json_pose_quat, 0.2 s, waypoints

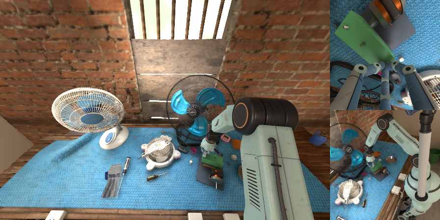R 493 -67 856, 0 0 -100, 2 100 0, 0, tips 0 -8 145, 6 5 144, -6 4 144. Base. Camera 57 211 1569, 80 1 -60, 1 -100 0
{"arm": {"position": [0.493, -0.067, 0.856], "rotation": [0.001, -0.009, -1.000, 0.001], "gripper": 0.000, "thumb": [0.000, -0.008, 0.145], "index": [0.006, 0.005, 0.144], "middle": [-0.006, 0.004, 0.144]}, "base": [0.000, 0.000, 0.000]}

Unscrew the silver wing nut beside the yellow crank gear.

{"arm": {"position": [0.493, -0.068, 0.856], "rotation": [0.000, 0.208, -0.978, 0.001], "thumb": [0.000, 0.001, 0.140], "index": [-0.003, -0.004, 0.137], "middle": [0.004, -0.002, 0.137]}}
